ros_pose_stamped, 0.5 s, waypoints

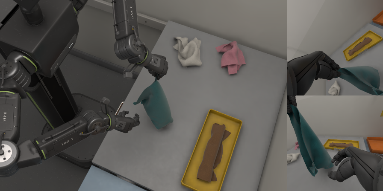R 480 -105 1076, -9 71 -70, 99 -1 -14, 24, tips 13 21 104, 20 58 105, 5 58 105, -8 34 56, -18 33 50. L 536 17 1229, -5 17 -98, -96 -27 0, 0, tips 12 -33 105, 22 -40 105, 4 -39 106, -9 -36 47, -18 -35 43. Base. Camera 737 -531 2172, -20 42 -88, 91 42 -1
right_pose: {position: {x: 0.4798, y: -0.1045, z: 1.0765}, orientation: {x: -0.674, y: -0.630, z: -0.226, w: 0.313}}
right_gripper: {position: 0.0241}
right_thumb: {thumb_x: 0.0126, thumb_y: 0.0210, thumb_z: 0.1042}
right_index: {index_x: 0.0196, index_y: 0.0575, index_z: 0.1053}
right_middle: {middle_x: 0.0049, middle_y: 0.0579, middle_z: 0.1050}
right_ring: {ring_x: -0.0082, ring_y: 0.0337, ring_z: 0.0557}
right_little: {little_x: -0.0180, little_y: 0.0328, little_z: 0.0503}
left_pose: {position: {x: 0.5365, y: 0.0171, z: 1.2291}, orientation: {x: -0.793, y: 0.603, z: 0.072, w: 0.054}}
left_gripper: {position: 0.0000}
left_thumb: {thumb_x: 0.0121, thumb_y: -0.0334, thumb_z: 0.1052}
left_index: {index_x: 0.0216, index_y: -0.0399, index_z: 0.1049}
left_middle: {middle_x: 0.0045, middle_y: -0.0387, middle_z: 0.1056}
left_ring: {ring_x: -0.0089, ring_y: -0.0360, ring_z: 0.0470}
left_little: {little_x: -0.0183, little_y: -0.0348, little_z: 0.0429}
base: {forward: 0.0000, left: 0.0000, turn_left: 0.000}

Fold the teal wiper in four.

right_gripper: {position: 0.0243}
right_thumb: {thumb_x: 0.0127, thumb_y: 0.0208, thumb_z: 0.1042}
right_index: {index_x: 0.0196, index_y: 0.0569, index_z: 0.1053}
right_middle: {middle_x: 0.0049, middle_y: 0.0573, middle_z: 0.1045}
right_ring: {ring_x: -0.0077, ring_y: 0.0337, ring_z: 0.0553}
right_little: {little_x: -0.0175, little_y: 0.0329, little_z: 0.0507}
left_pose: {position: {x: 0.5364, y: 0.0170, z: 1.2292}, orientation: {x: -0.793, y: 0.603, z: 0.072, w: 0.054}}
left_gripper: {position: 0.0002}
left_thumb: {thumb_x: 0.0132, thumb_y: -0.0455, thumb_z: 0.1010}
left_index: {index_x: 0.0187, index_y: -0.0341, index_z: 0.1029}
left_middle: {middle_x: 0.0043, middle_y: -0.0335, middle_z: 0.1027}
left_ring: {ring_x: -0.0091, ring_y: -0.0362, ring_z: 0.0467}
left_little: {little_x: -0.0179, little_y: -0.0348, little_z: 0.0429}
base: {forward: -0.0001, left: 0.0000, turn_left: 0.000}
